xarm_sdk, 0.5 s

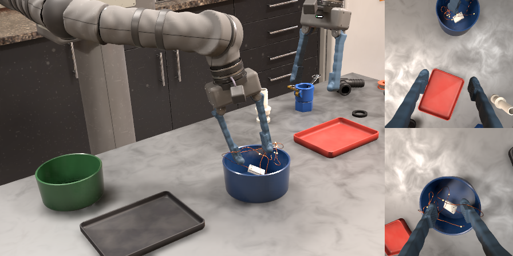R 722 -1 894, 16 18 -97, -32 -92 -22, 47. L 681 216 979, 6 -27 -96, -98 -19 -1, 81. Camera 1473 -610 1380, -78 48 -41, 56 83 -7
right.set_servo_cartesian([722.3, -1.2, 894.2, -167.0, -5.0, -20.0])
right.set_gripper_position(321)
left.set_servo_cartesian([680.8, 216.3, 978.9, -179.4, -16.2, -79.2])
left.set_gripper_position(552)

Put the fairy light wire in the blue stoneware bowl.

right.set_servo_cartesian([724.2, 1.4, 892.7, -156.4, -5.1, -14.2])
left.set_servo_cartesian([704.6, 160.0, 957.8, -177.0, -38.6, -83.0])
left.set_gripper_position(401)
